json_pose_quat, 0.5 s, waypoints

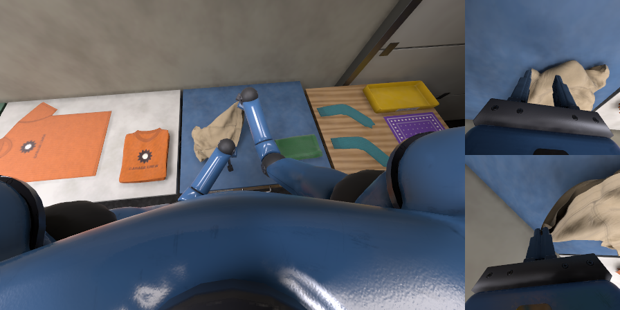R 699 -130 1020, 57 0 -82, -71 50 -50, 4. L 432 -17 906, 24 -3 -97, 12 99 0, 44. Base. Head -6 67. Camera 87 -6 1725, 38 -4 -92, -11 -99 0
{"right": {"position": [0.699, -0.130, 1.020], "rotation": [0.260, -0.476, 0.827, -0.151], "gripper": 0.004}, "left": {"position": [0.432, -0.017, 0.906], "rotation": [0.124, 0.058, 0.991, -0.006], "gripper": 0.044}, "base": [0.000, 0.000, 0.000], "head": [-0.106, 1.174]}

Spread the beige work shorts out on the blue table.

{"right": {"rotation": [0.260, -0.475, 0.827, -0.151], "gripper": 0.006}, "left": {"position": [0.461, -0.043, 0.891], "rotation": [0.070, 0.165, 0.984, -0.007], "gripper": 0.038}}
